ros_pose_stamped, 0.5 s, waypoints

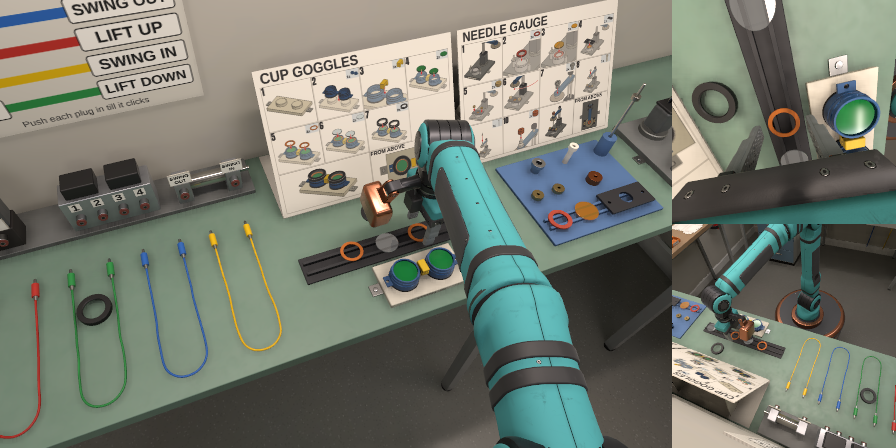R 648 -177 38, 0 0 -100, -100 -6 0, 60. Camera 152 186 821, 56 -21 -80, -30 -95 3
pose: {position: {x: 0.6475, y: -0.1775, z: 0.0381}, orientation: {x: -0.727, y: 0.686, z: 0.001, w: 0.000}}
gripper: {position: 0.0597}

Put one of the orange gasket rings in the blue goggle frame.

pose: {position: {x: 0.6476, y: -0.1776, z: 0.0268}, orientation: {x: -0.727, y: 0.686, z: 0.000, w: 0.000}}
